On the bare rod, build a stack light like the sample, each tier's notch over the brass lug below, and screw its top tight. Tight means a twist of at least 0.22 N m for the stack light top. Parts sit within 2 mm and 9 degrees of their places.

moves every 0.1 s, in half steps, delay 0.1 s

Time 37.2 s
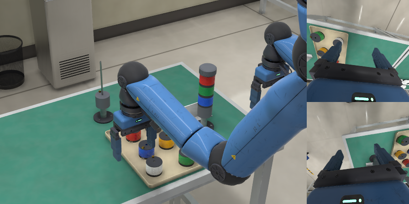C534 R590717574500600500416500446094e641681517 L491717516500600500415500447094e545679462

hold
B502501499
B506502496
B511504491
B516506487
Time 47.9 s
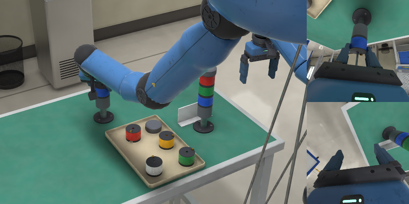C534 R589717611500600500405500468094e625681544 L460728615511581558402500519048e504670520

hold
hold
hold
hold
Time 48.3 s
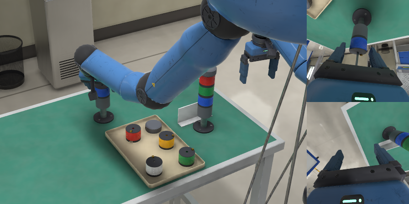C534 R589717611500600500405500468094e625681544 L461729615511581558402500519076e505670520

hold
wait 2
L500476498500500500504
L501454496498496500500
L513460483488478502500
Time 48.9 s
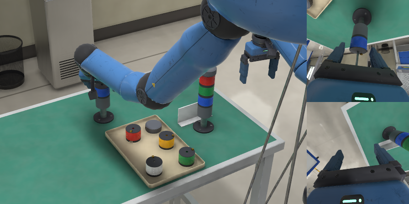C534 R588717611500600500405500468094e625681544 L460725615511581558402500518076e505671520

L527476471476460502500
L539492458467446498500
L546504451462438495500
L551512446462434491500
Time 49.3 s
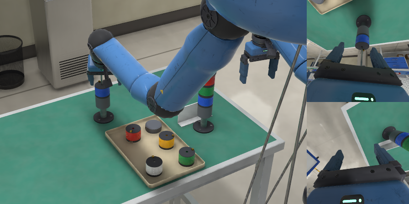C534 R589717611500600500405500468094e625681544 L467721608494591541401500485080e515676517

L557514443461434485500
L562518440464434480500
L568518437467434478500
L575520433468434471500
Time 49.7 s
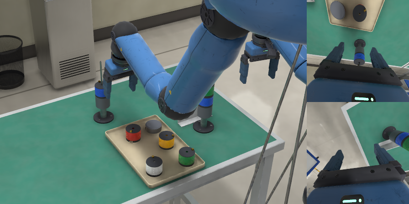C534 R589717611500600500405500468094e625681544 L480724595492599511421501439080e520677517

L583520432472434469500
L590520428478438468500
L594520428484440466500
L595520430488446466500
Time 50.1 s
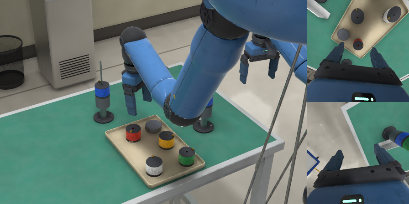C534 R589717611500600500405500468094e625681544 L498728579515599494459500409080e524682510

L593520432492452469500
L593522432495460474500
L589524433496468478500
L580526438499476484500
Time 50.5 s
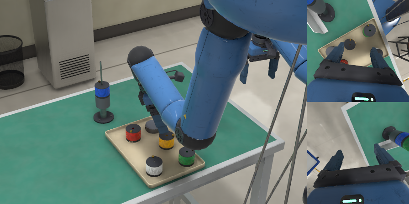C534 R588717611500600500405500468094e625681544 L518733564537593497493500400080e533687492

L566530449500484488500
L539534470499492492500
L514534489
L502522498
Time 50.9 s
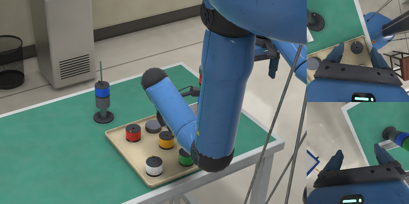C534 R589717611500600500405500468094e625681544 L530739555543590501503499400080e538688482

L500506500500500500500
L500500500
hold
hold
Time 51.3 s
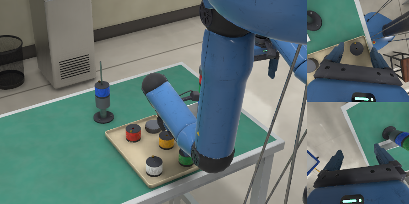C534 R588717611500600500405500468094e625681544 L530742555544590501503499400080e538688482

hold
L500514502502498500500
L498528502
L498536500
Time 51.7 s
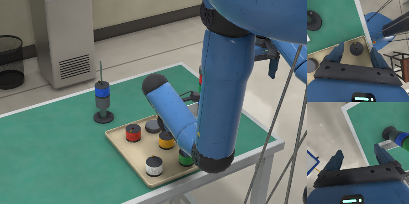C534 R589717611500600500405500468094e625681544 L530743555544590502504500400080e538688481

L500538500
L500532500
L500522500500500500460
L500512500500500500460
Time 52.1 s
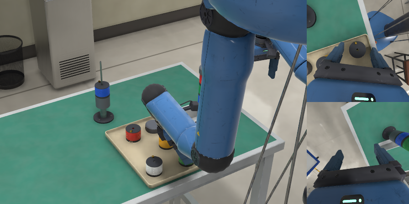C534 R589717611500600500405500468094e625681544 L530751555544590502504500400080e538688482

L500506500502500500460
hold
L500500500500500500460
L500498500500500500460
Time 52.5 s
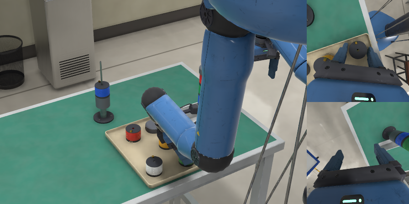C534 R589717611500600500405500468094e625681544 L530753555544590502504501400049e538688482

L500498500500500500490
L500500500500500500490
L500500500500500500490
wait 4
L500476498
L498452502500498500500
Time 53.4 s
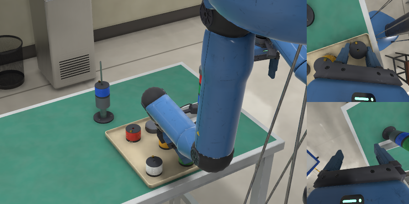C534 R589717611500600500405500468094e625681544 L530752555544590502504501400049e538688482

L481438518500486500500
L462432536498474500500
L446432549498464500500
L436438559500456500500
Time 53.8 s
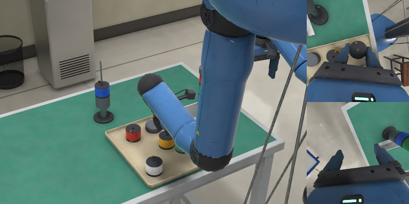C534 R589717611500600500405500468094e625681544 L524738560543590508518500402049e535688486

L430442562500454498500
L428444562500454500500
L428446562500452500500
L430446562502452500500
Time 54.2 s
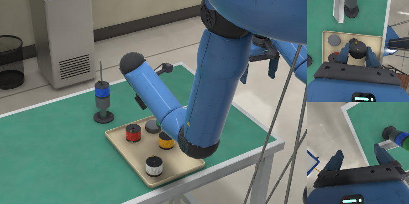C534 R588717611500600500405500468094e625681544 L510727573539590521548499412049e530687494

L428446562502452502500
L426446563500452502500
L426446563500452500500
L426446561500452500500
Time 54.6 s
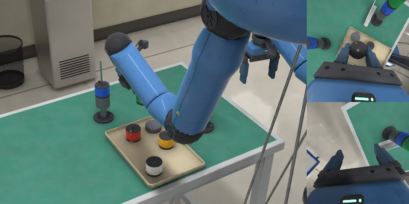C534 R589717611500600500405500468094e625681544 L494715587529590534577500436049e522683504

L426446561500452500500
L425444559500450502500
L425446559500450502500
L427448558500452500500
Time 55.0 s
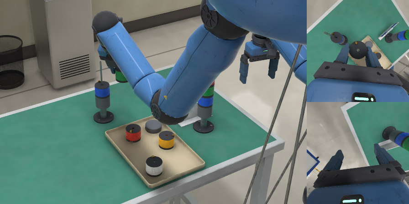C534 R588717611500600500405500468094e625681544 L475701602512590542596499474049e511674518

L431454554500456500500
L440466548500460502500
L463494529500474502500
L484516513500490502500
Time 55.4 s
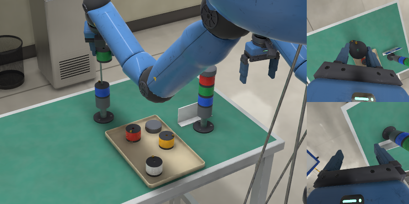C534 R588717611500600500405500468094e625681544 L461693614498590544600499506049e505667527

hold
L502504498
hold
hold
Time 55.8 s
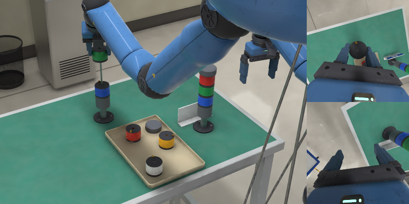C534 R589717611500600500405500468094e625681544 L460695615497590544600500508049e506667526

L502502500500496500500
L502506500502494500500
L502512500
L500514500
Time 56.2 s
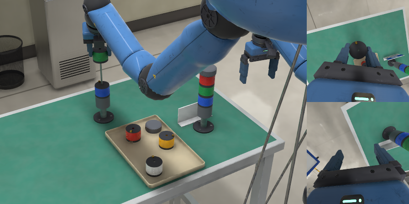C534 R589717611500600500405500468094e625681544 L460697615496589544599500510049e506668526

L500518500
L500524498
L500536498
L502544500
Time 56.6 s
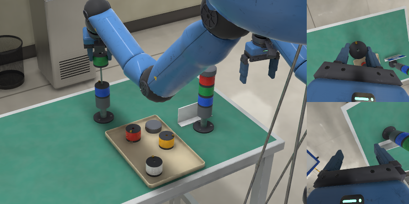C534 R589717611500600500405500468094e625681544 L460702615496589545599500510049e507669525

L502548500
L500548500
L500546498
L500542498
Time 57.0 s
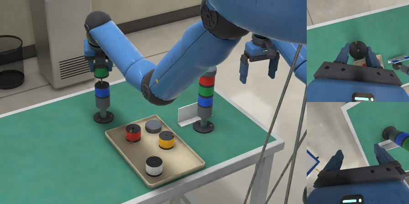C534 R589717611500600500405500468094e625681544 L460711615496590544599500510049e508670524

L502532500
L502520500
L502514500
L500508498500500500527
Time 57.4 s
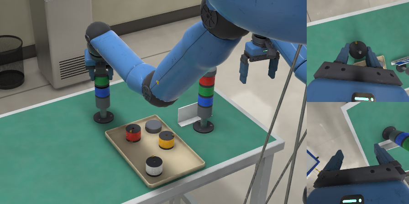C534 R589717611500600500405500468094e625681544 L460719615496589544599500510049e508671523

hold
hold
L500502500
hold
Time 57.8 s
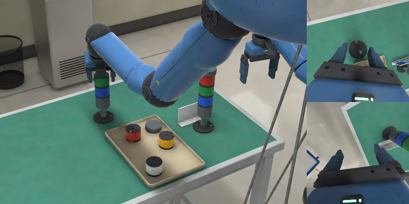C534 R589717611500600500405500468094e625681544 L460720615496589544599500510076e508671523

hold
hold
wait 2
L500476500500500500504
L505454495498502498500
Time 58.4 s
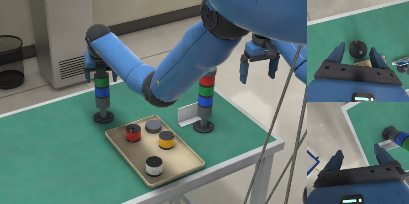C534 R589717611500600500405500468094e625681544 L460718615496589544599500510076e508671523

L524448475487506498500
L544458451479510498500
L561488434471516499500
L571518424465518498500
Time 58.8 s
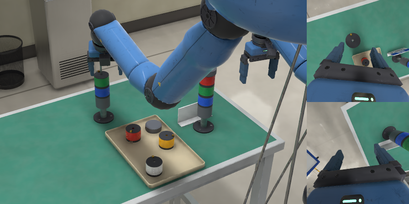C534 R589717611500600500405500468094e625681544 L469710605499595532600500503080e512673521

L567546424465516500500
L559564432470516502500
L552578440472514501500
L545584447476512500500
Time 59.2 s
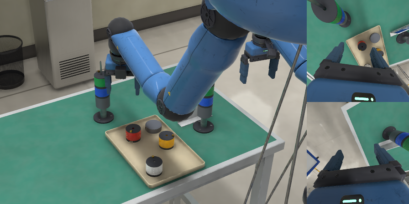C534 R589717611500600500405500468094e625681544 L482724590501600509600500491080e519678515

L532584462484508499500
L518578478490506500500
L508560490
L504540497
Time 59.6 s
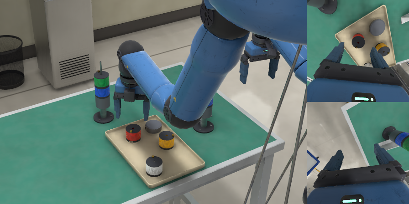C534 R589717611500600500405500468094e625681544 L487740584501600499599499486080e522680513

L500520500
L500506500
hold
hold
hold
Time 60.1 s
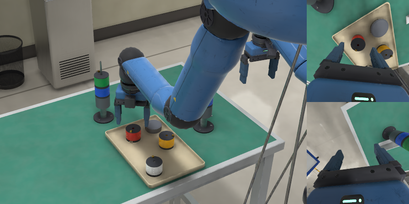C534 R589717611500600500405500468094e625681544 L487743584501600500599499486080e522680513

L500512500
L502528502502500502500
L502536502
L500538500
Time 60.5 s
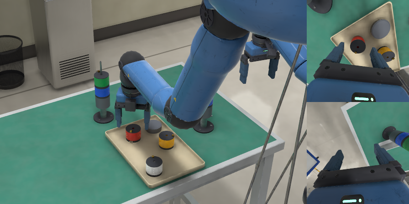C534 R589717611500600500405500468094e625681544 L487747584500600501599500486080e522680513

L500532500
L500522500500498500460
L500512500500498500460
L500506498500500500460
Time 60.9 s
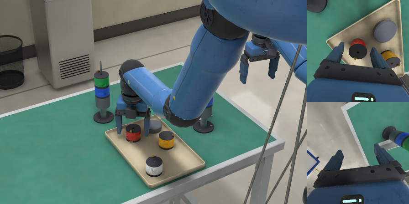C534 R589717611500600500405500468094e625681544 L487754584500600500599500487080e522679514

hold
hold
L502498500500500500460
L502500500500500500460
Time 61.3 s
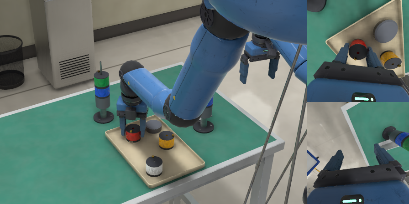C534 R589717611500600500405500468094e625681544 L487754584500600500599500487049e522679514

L500500500500500500490
L500500500500500500490
L500500500500500500490
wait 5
L495476505500514500500
L488452512500530500500
L481428520500542500500
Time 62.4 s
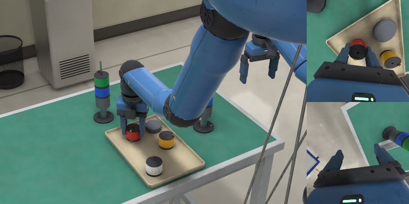C534 R589717611500600500405500468094e625681544 L486751585500600501598500479048e521679514

L478412522500550500500
L476402527500556500500
L476400527498560500500
L473398527498564500500
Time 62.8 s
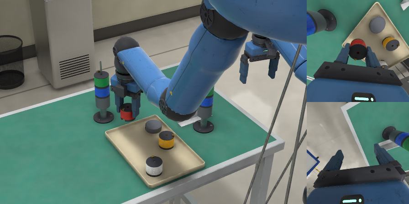C534 R589717611500600500405500468094e625681544 L482734590500600501585501447048e519677518

L471400530498568498500
L469404532500572500500
L470412534500574500500
L470424534500576500500
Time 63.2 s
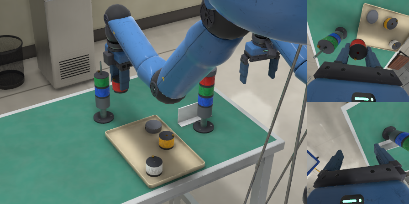C534 R589717611500600500405500468094e625681544 L475709598500600500541500409048e511667530

L470438534500576500500
L469454532500576500500
L467464532500576500500
L468474534500574500500
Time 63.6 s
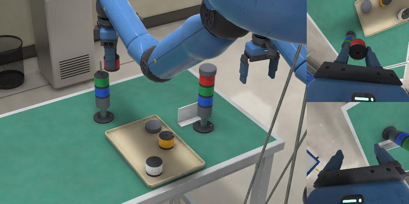C534 R589717611500600500405500468094e625681544 L468697605501600500483500402048e505656539

L470482534500574500500
L471490530500570502500
L476498525502560502500
L485512517502538500500
